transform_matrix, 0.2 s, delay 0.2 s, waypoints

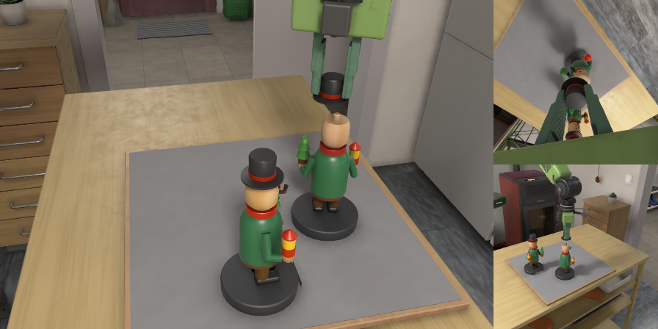R 971 -151 1046, 0 0 -100, 64 -76 0, 29. Camera 576 -571 1319, 44 70 -56, 85 -53 0
matrix: 0.764 0.645 -0.003 0.971 0.645 -0.765 0.000 -0.151 -0.002 -0.002 -1.000 1.046; gripper: 0.029

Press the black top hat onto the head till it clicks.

matrix: 0.765 0.644 0.001 0.977 0.644 -0.765 -0.005 -0.162 -0.003 0.004 -1.000 1.039; gripper: 0.021
